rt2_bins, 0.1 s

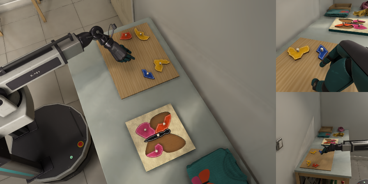R 739 -77 69, 64 -7 -76, -9 -100 1, 15, tips 15 24 122, 15 71 123, 7 36 87, -9 32 78, -18 33 70. Camera 423 -742 1037, 21 41 -89, 86 -52 -3

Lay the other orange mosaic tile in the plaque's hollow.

0 134 146 128 127 128 130 214 128 128 128 128 128 128 128 128 128 128 128 128 128 128 128
